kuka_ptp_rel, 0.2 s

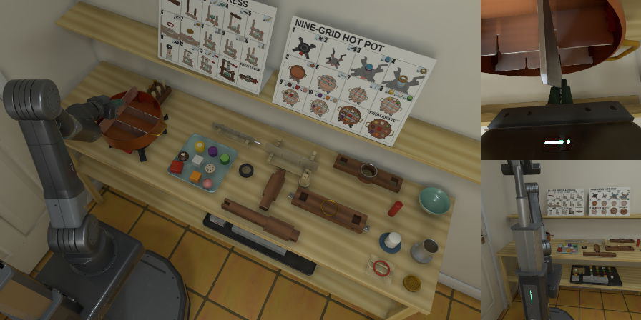R joints -28 33 114 -131 32 -29, 573 218 203, 85 0 -53, 0 100 0, 2. Torso joints 441. Base. Camera -96 -641 1336, 48 24 -85, 44 -90 0

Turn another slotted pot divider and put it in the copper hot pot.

PTP_REL {A1 0.36, A2 2.06, A3 0.13, A4 -3.01, A5 1.36, A6 3.20}
GRIP(0.0)
